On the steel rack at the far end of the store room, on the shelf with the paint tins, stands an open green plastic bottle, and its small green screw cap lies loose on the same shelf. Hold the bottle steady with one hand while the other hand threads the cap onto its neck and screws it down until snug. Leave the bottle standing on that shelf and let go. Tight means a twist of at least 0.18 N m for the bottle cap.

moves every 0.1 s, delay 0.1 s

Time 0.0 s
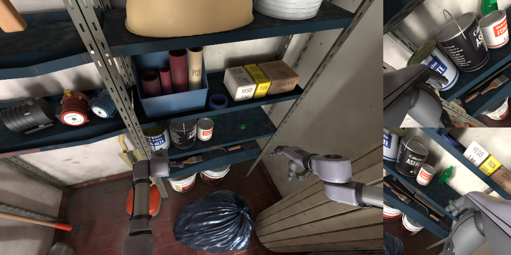C553 R595664322500600500475500597096t515488623i526605624m505606625r484606622l460602603e640568245 L466695338500600500525500403096t515512623i526395624m505394625r484394622l460398603e463639233 E486553

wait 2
Lr501511501l500502501
Lr504542494l505524507
Lr505563467l511553495
Lr504552447l512561467
Lr501524456l507540453
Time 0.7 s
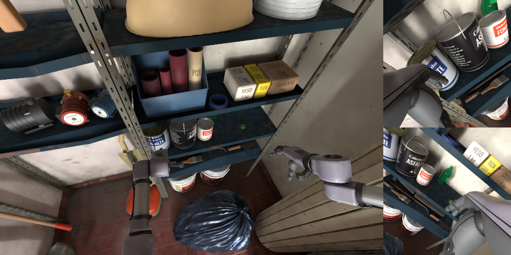C553 R595664322500600500475500597096t515488623i526605624m505606625r484606622l460602603e640568245 L466695338500600500525500403096t515512623i526395624m505394625r488449604l469438607e463639233 E486553

Lr500504478l502511465
Lr500501493l499498484
Lr500500495l500499494
B500504505
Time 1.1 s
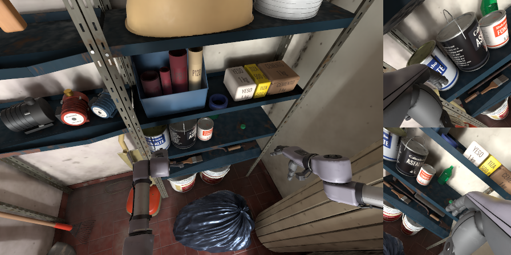C553 R595664322500600500475500597096t515488623i526605624m505606625r484606622l460602603e640568245 L466695338500600500525500403096t515512623i526395624m505394625r489461569l473462562e463639233 E486553

B501513518
Ll500500499 B502526535
B502537551
B502545562
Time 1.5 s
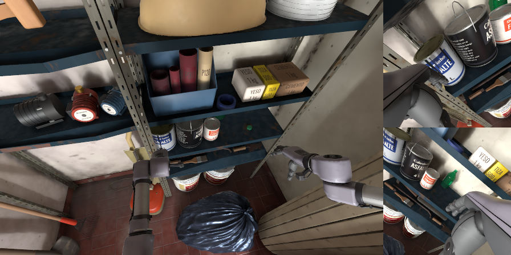C553 R595664322500600500475500597096t515488623i526605624m505606625r484606622l460602603e637568248 L467695338500600500525500403096t515512623i526395624m505394625r489460566l473462560e459639231 E486553

B502548567
B502548566
B502544561
B502535548
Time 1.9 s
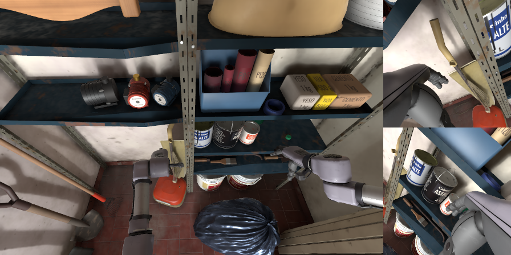C553 R595665322500600500475500597096t515488623i526605624m505606625r484606622l460602603e637568248 L466695338500600500525500403096t515512623i526395624m505394625r489460566l473462560e460639231 E486553

B501525534
B501511515
hold
hold
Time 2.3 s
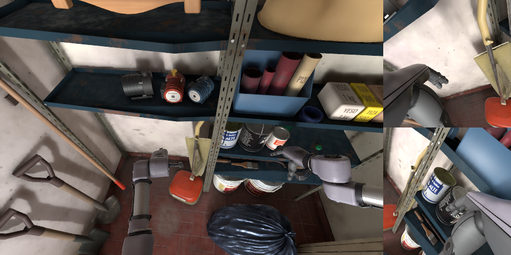C553 R595665322500600500475500597096t515488623i526605624m505606625r484606622l460602603e641568245 L466695338500600500525500403096t515512623i526395624m505394625r489460566l473462560e463639233 E486553

hold
hold
hold
hold
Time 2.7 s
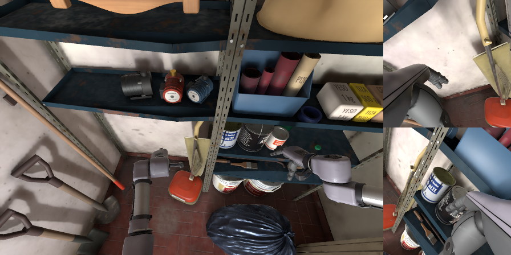C553 R595664322500600500475500597096t515488623i526605624m505606625r484606622l460602603e640568245 L466695338500600500525500403096t515512623i526395624m505394625r489460566l473462560e463639233 E486553

R500501499
R502503497499501501500
R504506494499503502500
R505509491498505503500
R506513486497507505500
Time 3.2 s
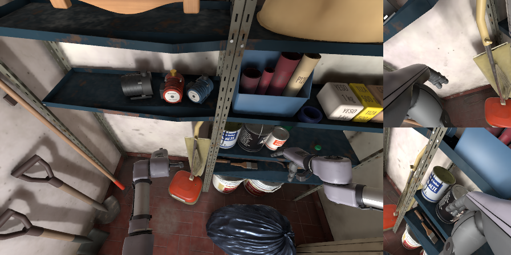C553 R596666320498600499478501597096t515488623i526605624m505606625r484606622l460602603e641570243 L466695338500600500525500403096t515512623i526395624m505394625r489460566l473462560e463639233 E486553

R508516483497508506500
R508519479496509507500
R508523475495511508500
R506526470495512509500
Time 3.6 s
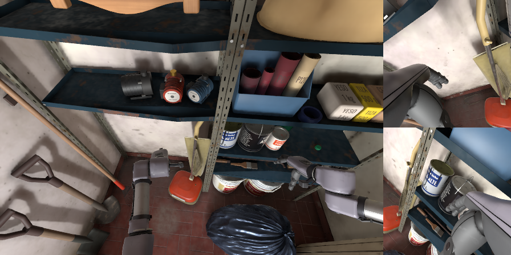C553 R599673312488599494490504599096t515488623i526605624m505606625r484606622l460602603e644580232 L466695338500600500525500403096t515512623i526395624m505394625r489460566l473462560e463639233 E486553

R505528467494513510500
R502530463493514512500
R499532459493516513500
R494532457492516513500
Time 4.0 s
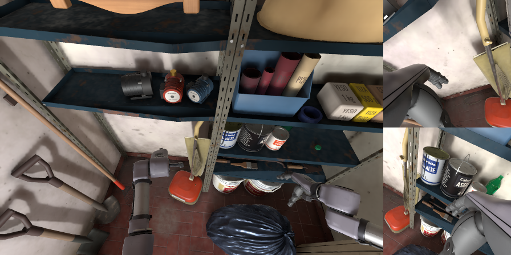C553 R600686297470595490509514599096t515488623i526605624m505606625r484606622l460602603e643593215 L466695338500600500525500403096t515512623i526395624m505394625r489460566l473462560e463639233 E486553

R489532456492516513500
R484531455492517514500
R478531453492517515500
R474528453492517516500
